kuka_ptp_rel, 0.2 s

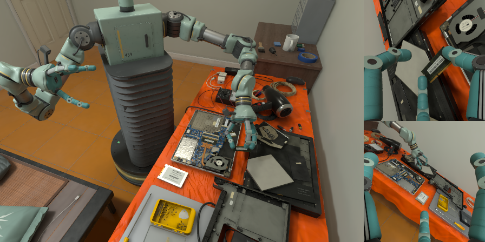R joints 14 43 31 129 -90 89 -136, 380 -247 330, 42 90 -7, 91 -42 -4, 142, tips 0 -82 147, 71 41 147, -71 41 147. L joints 74 49 -82 92 71 -44 99, 683 220 105, 68 -35 -64, -67 -65 -36, 57, tips 0 40 146, 27 -16 144, -31 -22 146. Torso joints 249. Camera 1040 -200 684, -67 31 -68, 42 91 0

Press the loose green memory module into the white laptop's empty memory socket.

L: PTP_REL {A1 -1.82, A2 3.46, A3 0.19, A4 7.54, A5 -0.85, A6 0.66, A7 -0.07}
L: GRIP(42.0)
